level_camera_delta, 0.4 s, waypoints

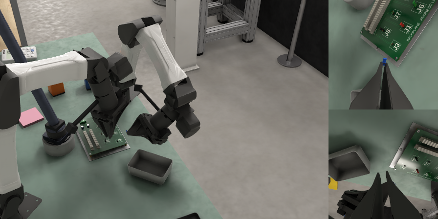R -165 787 852, 18 97 13, -83 8 55, 10. L -109 848 929, -69 71 -14, 52 62 59, 4. Camera 916, 0 63 78, 100 0 0

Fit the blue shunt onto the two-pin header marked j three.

R501492550472424481500 L478479496551441532497
